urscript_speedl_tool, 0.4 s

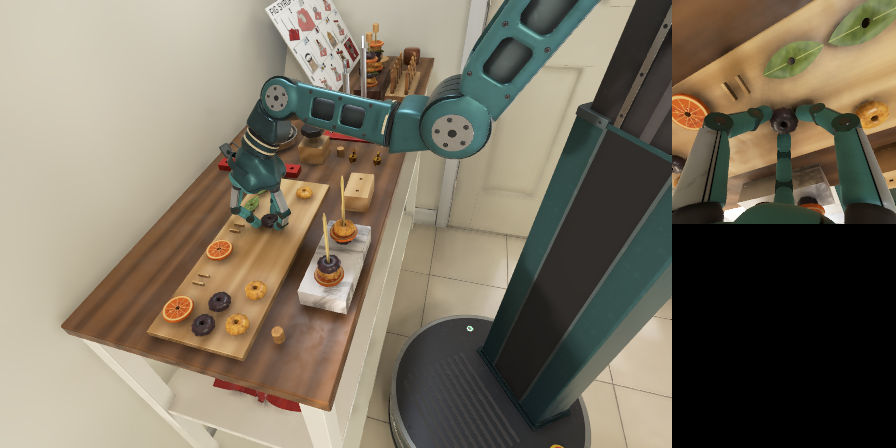R -165 488 545, -1 100 0, 95 1 30, 33, tips 0 -25 152, 22 13 153, -21 12 153. Base. Camera 1356, -5 69 73, 100 7 0

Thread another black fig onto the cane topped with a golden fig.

speedl(in_tool([-0.023, 0.018, -0.109, 0.00, 0.00, 0.00]), a=5)
rq_move(226)
set_thumb([0.000, 0.007, -0.004])
set_index([-0.016, -0.010, -0.009])
set_middle([0.014, -0.010, -0.009])
set_base([0.000, 0.000, 0.000])
